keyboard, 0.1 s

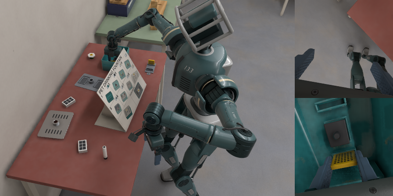R -200 1222 1611, 1 100 -1, 98 -1 -21, 43. L 42 927 668, 0 100 0, -33 0 95, 110. Base. Camera 1268, 2 70 72, 100 -3 0

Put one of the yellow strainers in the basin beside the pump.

R> f3 x5
